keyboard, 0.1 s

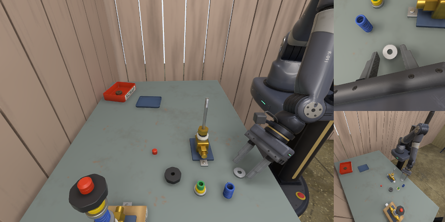R 216 417 312, -60 77 -23, -37 0 93, 46. Base. Camera 444, -1 56 83, 100 3 0

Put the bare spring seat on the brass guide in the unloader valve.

> a3 f3 s1
